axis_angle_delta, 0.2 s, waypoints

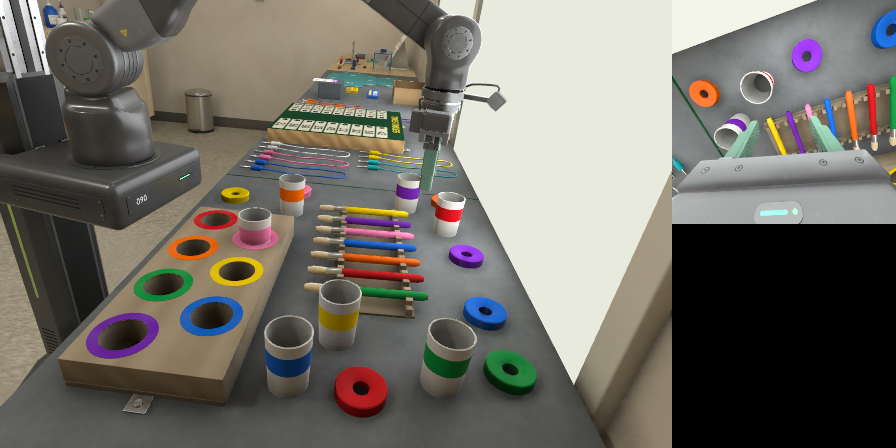R 657 103 124, 0 0 -100, 0 -100 0, 72. Camera 693 -635 382, -23 86 -46, 95 30 7

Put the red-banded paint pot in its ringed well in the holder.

position: 3.6 2.9 0.0; rotation: 0.65 -0.75 0.08 0.3
